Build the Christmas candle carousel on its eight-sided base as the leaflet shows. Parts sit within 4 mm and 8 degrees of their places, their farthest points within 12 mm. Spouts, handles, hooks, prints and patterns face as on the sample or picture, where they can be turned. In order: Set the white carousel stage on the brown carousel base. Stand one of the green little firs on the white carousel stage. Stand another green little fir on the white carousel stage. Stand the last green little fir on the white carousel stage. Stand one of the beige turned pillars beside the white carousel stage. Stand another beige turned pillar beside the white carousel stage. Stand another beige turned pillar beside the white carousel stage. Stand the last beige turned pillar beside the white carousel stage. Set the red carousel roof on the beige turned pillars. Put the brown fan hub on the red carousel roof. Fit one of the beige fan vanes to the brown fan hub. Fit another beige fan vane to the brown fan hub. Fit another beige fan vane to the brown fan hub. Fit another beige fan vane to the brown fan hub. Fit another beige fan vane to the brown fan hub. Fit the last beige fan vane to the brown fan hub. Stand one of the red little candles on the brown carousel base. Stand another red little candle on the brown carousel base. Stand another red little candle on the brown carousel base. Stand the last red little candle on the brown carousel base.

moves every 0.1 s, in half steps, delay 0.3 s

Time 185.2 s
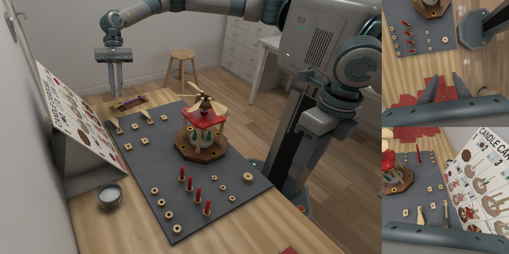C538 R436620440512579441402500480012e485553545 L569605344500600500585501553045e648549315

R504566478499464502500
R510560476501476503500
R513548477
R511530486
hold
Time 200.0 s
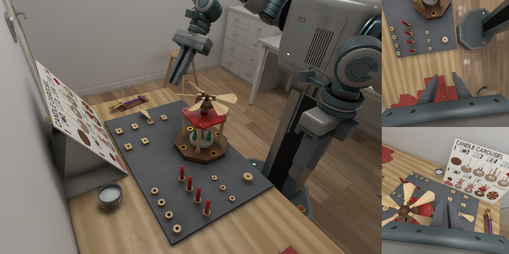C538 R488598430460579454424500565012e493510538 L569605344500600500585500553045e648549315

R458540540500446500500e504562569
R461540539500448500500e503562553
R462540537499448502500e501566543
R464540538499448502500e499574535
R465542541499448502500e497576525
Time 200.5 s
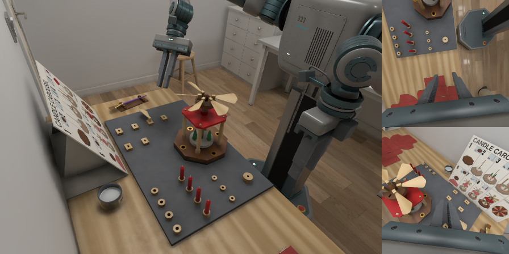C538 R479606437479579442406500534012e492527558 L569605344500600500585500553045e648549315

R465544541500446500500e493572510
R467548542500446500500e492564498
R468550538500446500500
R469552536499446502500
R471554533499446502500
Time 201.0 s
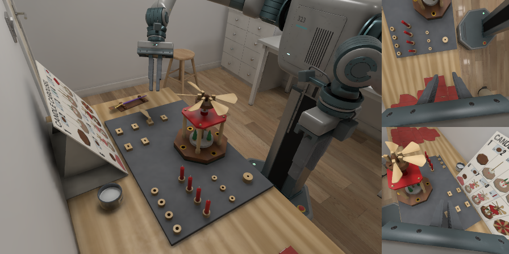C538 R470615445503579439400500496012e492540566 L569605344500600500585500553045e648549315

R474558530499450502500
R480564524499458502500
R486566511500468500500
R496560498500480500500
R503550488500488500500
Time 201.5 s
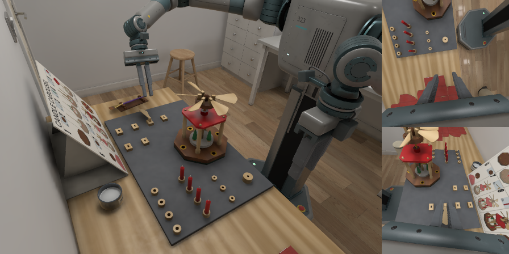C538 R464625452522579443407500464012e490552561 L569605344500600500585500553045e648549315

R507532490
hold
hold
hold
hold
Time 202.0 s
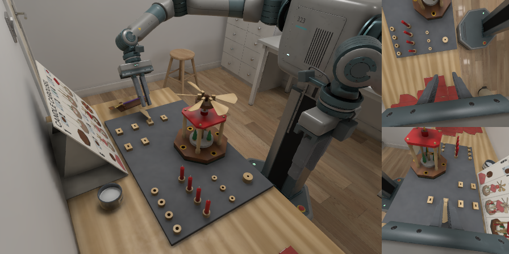C538 R462638452533579448415501447012e488559554 L569605344500600500585500553045e648549315

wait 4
R504496500
hold
hold
hold
R506508492499500502509
R509520482
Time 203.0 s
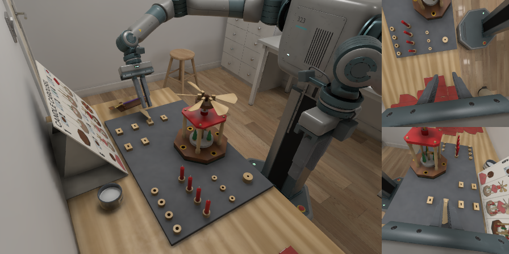C538 R462638452533579448415501447012e488560554 L569605344500600500585500553045e648549315

R515532474501498503500
R516538472e493514468
R515536474e493514468
R516532477e494514471
R510520485
hold
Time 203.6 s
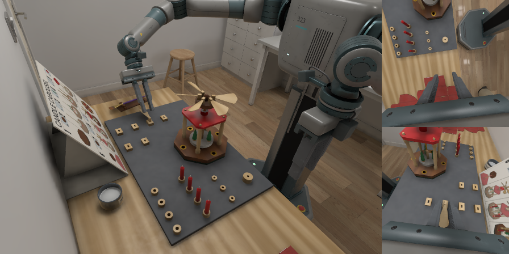C538 R464642449532580449415500447021e487562551 L569605344500600500585500553045e648549315

hold
R502500501
hold
hold
hold
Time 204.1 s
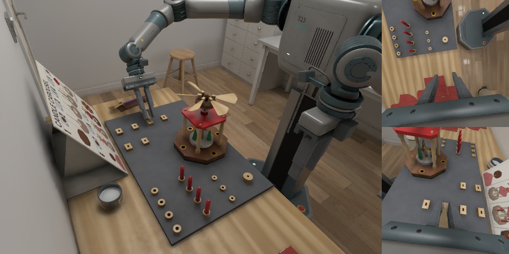C538 R465647446532580449416500446021e486563548 L569605344500600500585500553045e648549315

R502498501500500500478
hold
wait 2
R502494501
R502482501
R502464501
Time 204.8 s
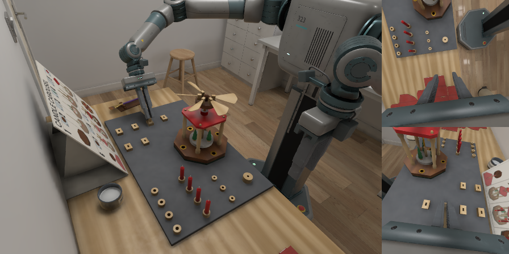C538 R465647446532580449416500446007e486563548 L569605344500600500585500553045e648549315

R503440499
R504420497500502500500
R505400494500508500500
R504386487500516500500e503438517 Le496504500
R507374472499526502500e504428515
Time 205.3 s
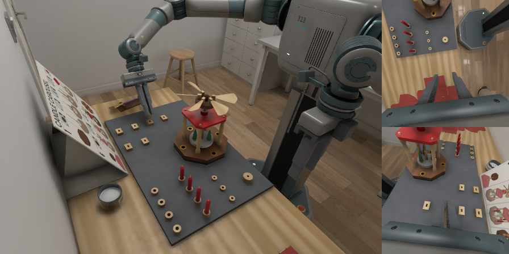C538 R465641445532580449416500446007e486561549 L569605344500600500585500553045e648549315

R511366459499534502500e505418509
R515366441501542503500e504414495
R521372425501546503500e504406478
R527382408499546502500e502404454
R534394397499546502500
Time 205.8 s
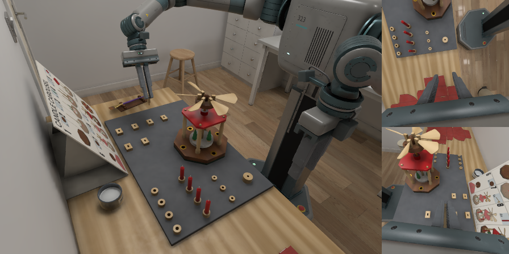C538 R466618440523580445409499459007e487549553 L569605344500600500585500553045e648549315

R547406394499546502500
R560414398501546503500
R581424419501546503500
R597434442501546503500
R613450473500544500500
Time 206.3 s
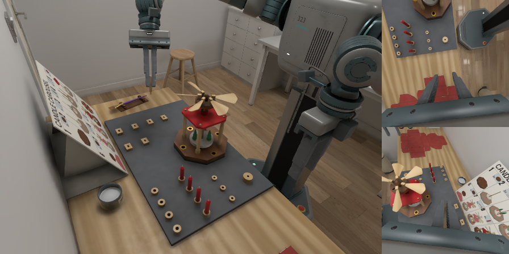C538 R472597422504581441401497490007e488529545 L569605344500600500585500553045e648549315

R623464498500544500500e539408452
R630478521502544501500e533432460
R635490534502546501500e528446456
R628502540502544501500e524454445
R619512540500538500500e521464434
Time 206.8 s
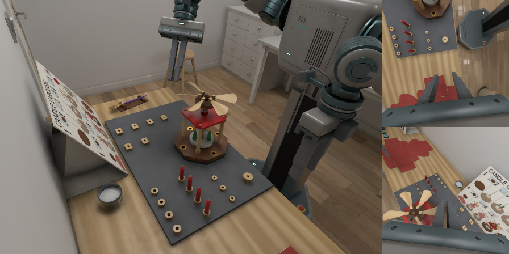C538 R492586413485581444402496520007e495505532 L569605344500600500585500553045e648549315

R597528534501530498500e512482435
R573540524501520498500e501502438
R545546517e493518450
R524544510e486526464
R510532507e488522479
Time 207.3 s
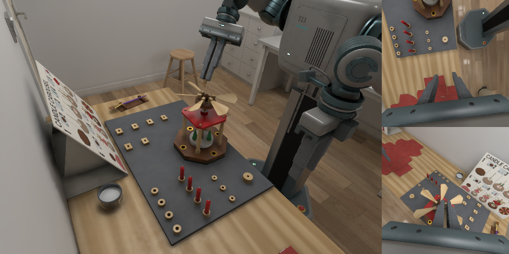C538 R514587419471581450410494543007e500496522 L569605344500600500585500553045e648549315

hold
hold
hold
hold
hold
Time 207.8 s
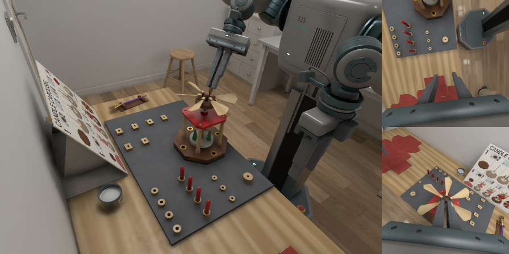C538 R520595421469582452412495547007e499499515 L569605344500600500585500553045e648549315

hold
hold
R500500504
hold
R499500506
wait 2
R501498503
hold
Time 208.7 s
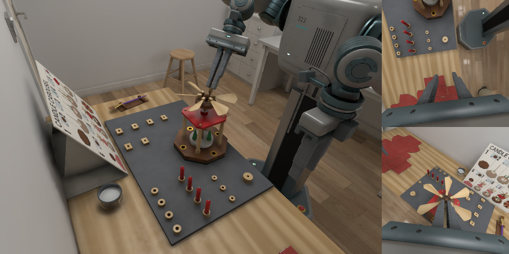C538 R520595421469582452412495547007e498499515 L569605344500600500585500553045e648549315

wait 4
R499500502
R497502501499500502500
R496506500
R496510500
R496510503497500501500
R500510504494500499500
R500508509490498497500
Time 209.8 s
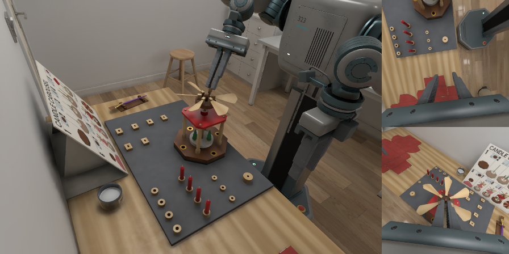C538 R519596421469582451412494547007e498500515 L569605344500600500585500553045e648549315

R502506510488498497500
R502506510488498497500
R501504507493500497500
hold
hold
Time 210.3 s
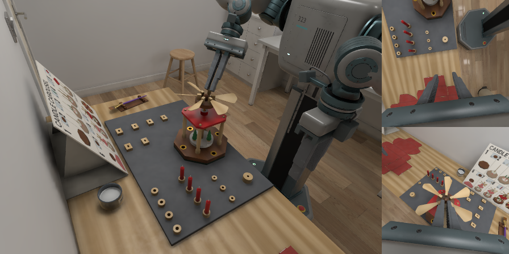C538 R519597421469580449412496547007e496504517 L569605344500600500585500553045e648549315

hold
R501502503
R501506503
R501510503e496508494
R501514503e495510491
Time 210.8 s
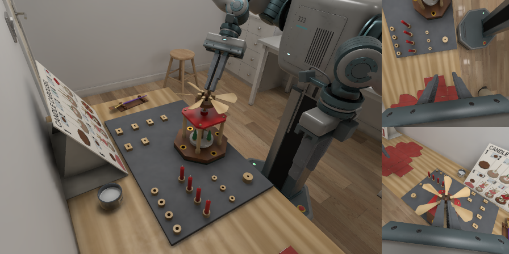C538 R519598422471578445412500547007e494506520 L569605344500600500585500553045e648549315

R501516503e495512491
R501518503e494514490
R499520502e494516490
R499520502
R501520503
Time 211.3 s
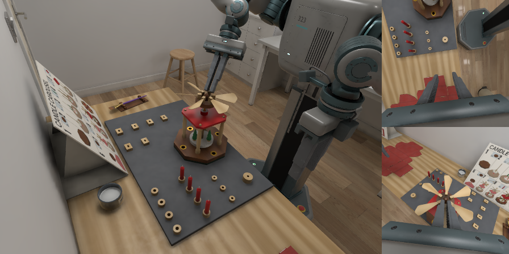C538 R519599422470578445412500547007e494507519 L569605344500600500585500553045e648549315

R499500502500500500500
R499498502
hold
hold
R503500504500500500500
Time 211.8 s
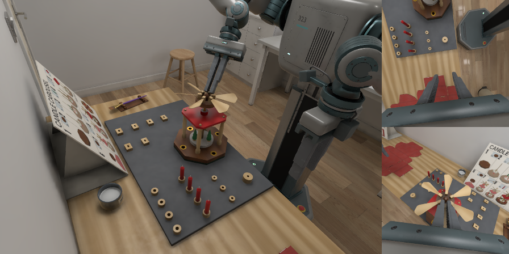C538 R519600422470577444412499547007e493509519 L570605344500600500585501553045e648549315

hold
hold
hold
hold
R502498501510502494500
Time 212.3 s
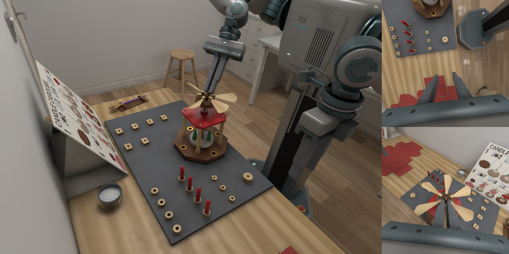C538 R519600421470578445412500547007e493508519 L569605344500600500585500553045e648549315

R503498499520502487500
R503496499520502487500
hold
hold
hold
hold
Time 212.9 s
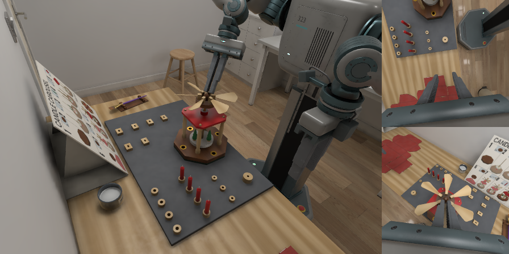C538 R519600421474583451412500548007e495504517 L569605344500600500585500553045e648549315

hold
hold
hold
hold
R501498503500500500510
R501498503500500500505
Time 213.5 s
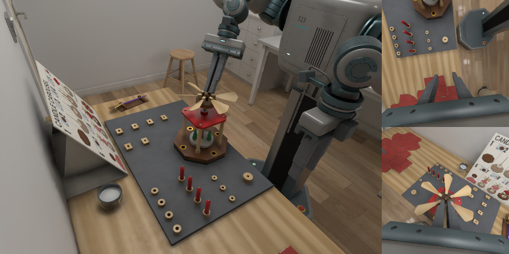C538 R519600421475584453412501548007e496503517 L569605344500600500585500553045e648549315

hold
hold
R501490503e504492502
R501474503e509480509
R495460497498498499500e515472516
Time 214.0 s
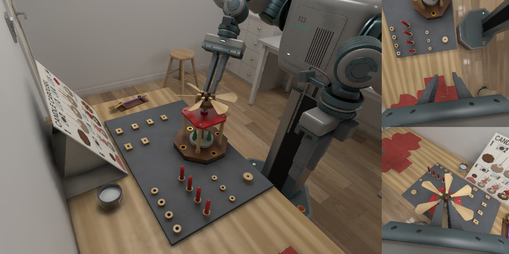C538 R519600421475585453412501548012e496503517 L569605344500600500585500553045e648549315

R486450489497494501500
R473450478497488501500
R458454464497478501500
R445468453497466501500e494508526
R431484449495458502500e486524524
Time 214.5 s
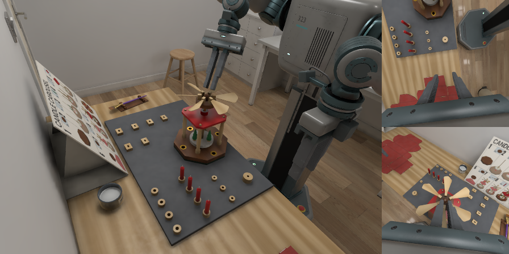C538 R518596421475584453412501548012e498499519 L569605344500600500585500553045e648549315

R424500450495452502500e475544519
R419514452492450503500e466564515
R419526456493448501500
R419534461492448503500
R421540462493448501500
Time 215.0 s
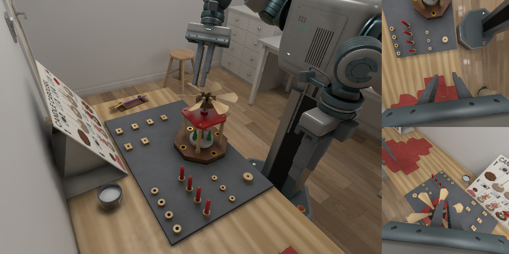C538 R507589411486583447404501527012e497500524 L569605344500600500585500553045e648549315

R424546463492446503500
R434554461493446501500
R447562459493446501500
R465572454493448501500
R481580451493448501500
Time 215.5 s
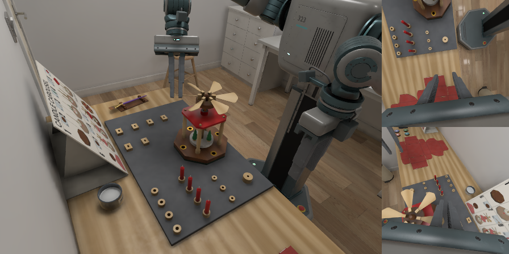C538 R491596403506581442400501492012e488520524 L569605344500600500585500553045e648549315

R499584453494448499500
R515584452492448498500
R524584454494448499500
R535584455494450499500
R541580457496456498500
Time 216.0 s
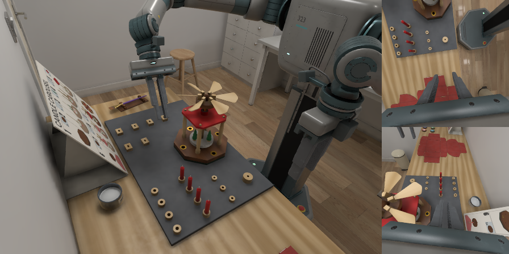C538 R484611393527579445410501457012e484544513 L569605344500600500585500553045e648549315

R542576460496466498500
R540566464496478498500
R535556470
R526540479
R516522490
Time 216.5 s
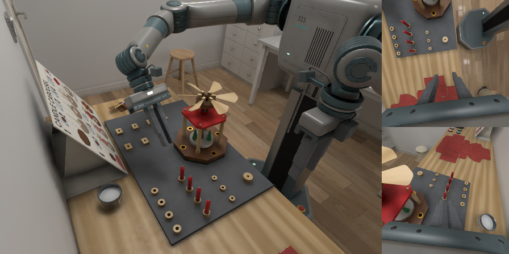C538 R489626385544577454427500432012e488562495 L569605344500600500585500553045e648549315

hold
hold
hold
hold
hold
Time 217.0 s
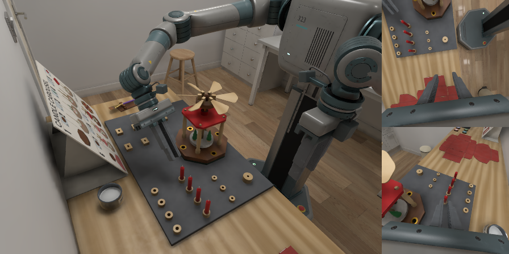C538 R494635379547576456432500427012e490568489 L569605344500600500585500553045e648549315

hold
hold
hold
R503496504
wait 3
R506510496500500500517
R514522489502500501500
R523536480e516516463
R527540477
R525540476
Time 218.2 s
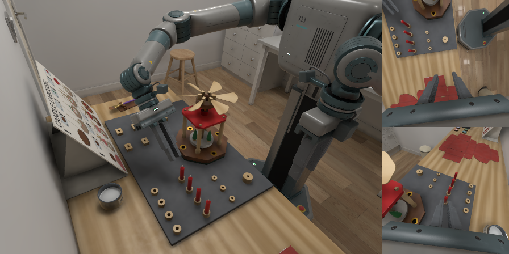C538 R494636379547576456432500427017e490568489 L569605344500600500585500553045e648549315

R523536480
R517526488
hold
hold
hold
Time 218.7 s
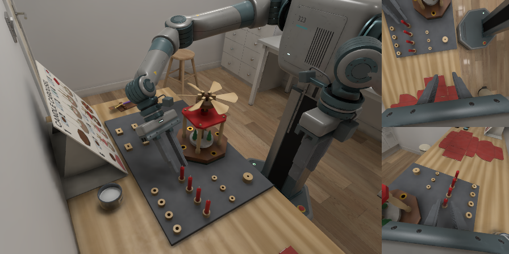C538 R499643375547577457432500427029e493571483 L569605344500600500585500553045e648549315

hold
R503496504500500500470
hold
hold
hold
R501490503
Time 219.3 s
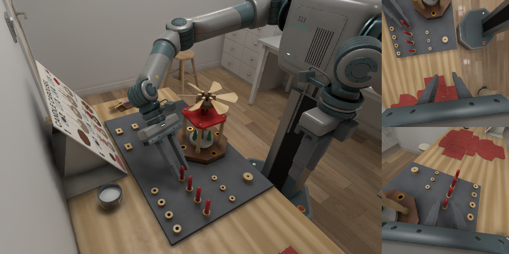C538 R500645374547577456432500427028e493572483 L569605344500600500585500553045e648549315

R501476503
R498462504
R495456506
R481456520
R460460536
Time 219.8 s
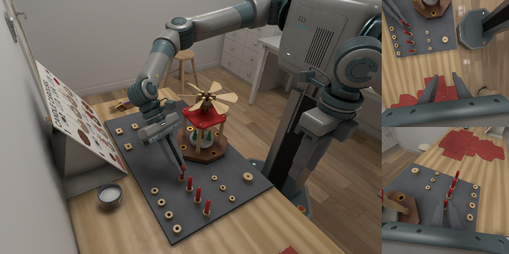C538 R500644374547577456432500427011e493572483 L569605344500600500585500553045e648549315

R434466555
R415472570
R413478584
R423480594
R449482606
